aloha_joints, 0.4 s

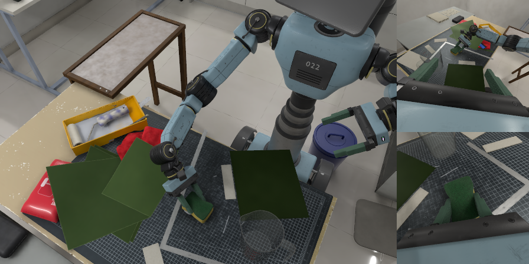R joints 55 20 -35 47 -94 71 -75, 632 -151 776, 24 73 -64, 96 -26 6, 50. L joints 48 42 -11 135 -97 85 4, 388 140 1079, 48 -73 -49, -86 -49 -11, 110. Torso joints 180. Camera 1006 83 1762, -52 -31 -80, -51 86 0
[0.832, 0.735, -0.185, 2.362, -1.691, 1.479, 0.070, 1.00, 0.958, 0.353, -0.616, 0.823, -1.643, 1.237, -1.303, 0.45, 0.180]

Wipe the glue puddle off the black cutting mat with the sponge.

[0.833, 0.734, -0.186, 2.359, -1.692, 1.479, 0.069, 1.00, 1.000, 0.315, -0.621, 0.718, -1.643, 1.238, -1.350, 0.44, 0.180]
